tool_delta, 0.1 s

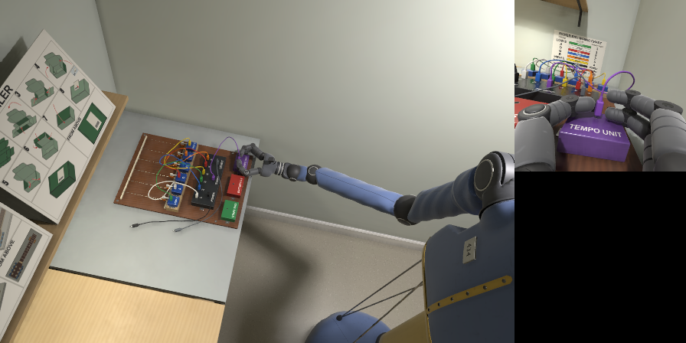R 95 1495 1051, -98 -10 17, 18 -15 97, 16, tips 0 -20 159, 15 19 160, -15 19 160. Base. Camera 1557, 10 83 55, 99 -12 0

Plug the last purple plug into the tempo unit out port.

R502501501501490503501t500498500i500499500m500499500 B500500500
